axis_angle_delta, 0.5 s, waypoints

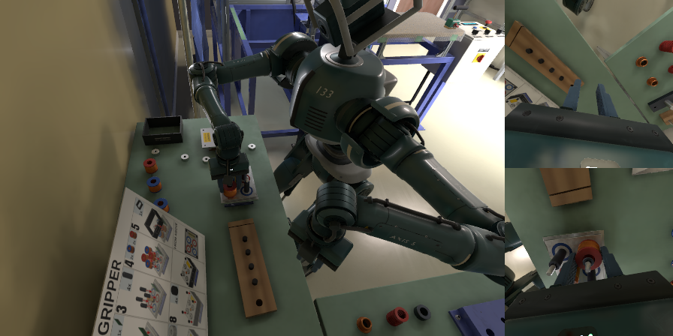R 383 40 84, -1 0 -100, 99 -14 -1, 43. L 322 371 181, 0 0 -100, -39 92 0, 29. Base. Camera 554 527 728, -31 -61 -73, -91 41 4

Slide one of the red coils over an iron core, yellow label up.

right position: 0.0 0.0 0.1; gripper: 5.8
